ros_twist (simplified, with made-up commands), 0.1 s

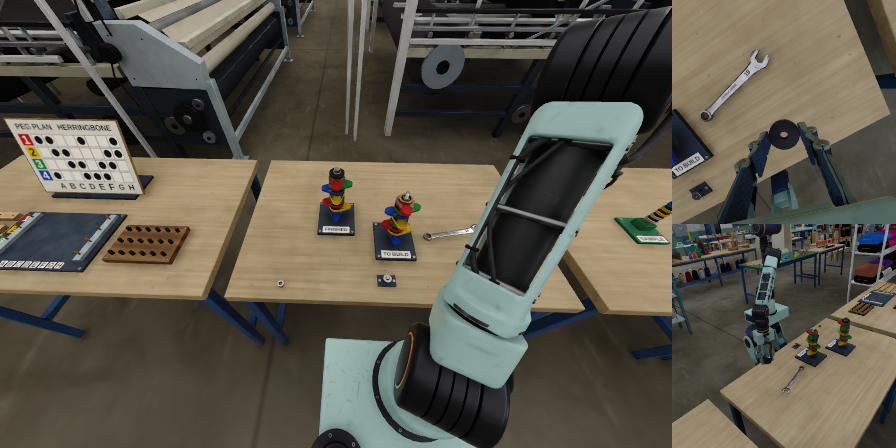R 393 -348 987, 0 0 -100, -25 -97 0, 49. Base. Camera -4 139 1542, 62 3 -78, 5 -100 0

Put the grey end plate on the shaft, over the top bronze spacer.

twist: {linear: {x: 0.090, y: 0.213, z: 0.144}, angular: {x: 0.00, y: 0.00, z: 0.00}}
gripper: {position: 0.045}
cmd_vel: {linear: {x: 0.000, y: 0.000}, angular: {z: 0.00}}
